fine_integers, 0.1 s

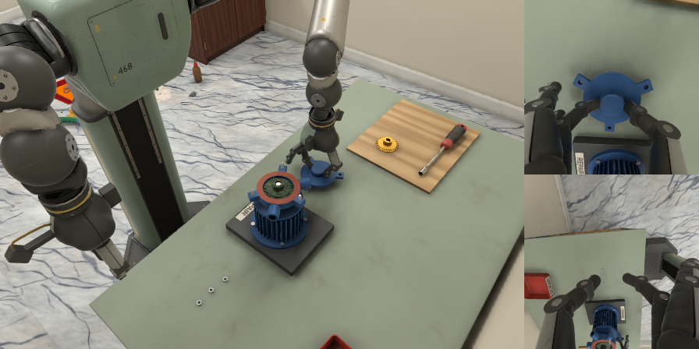R 459 -340 236, 1 -1 -100, -100 0 -1, 32, tips 0 -25 145, 23 99 132, 0 24 146, -23 103 129. L 491 189 43, 0 1 -100, 100 0 0, 31, tips 0 26 144, 23 -78 145, 0 -23 146, -23 -79 145. Base. Camera 869 -401 761, -48 49 -73, 75 66 -5
45947,-34011,23594,-22179,22226,-202,3152,0,-2540,14502,2303,9899,13237,0,2382,14634,-2303,10266,12890,49121,18916,4257,-22159,-22265,-112,3107,0,2558,14420,2303,-7848,14504,0,-2318,14558,-2303,-7850,14503,0,0,0

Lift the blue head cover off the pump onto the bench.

45926,-34029,23581,-22174,22223,-187,3208,0,-2571,14472,2303,10261,12846,0,2352,14632,-2303,10198,12961,49126,18865,2883,-22199,-22291,-128,1625,0,595,13739,2303,-7817,14518,0,495,13260,-2303,-7818,14517,15,5,-1
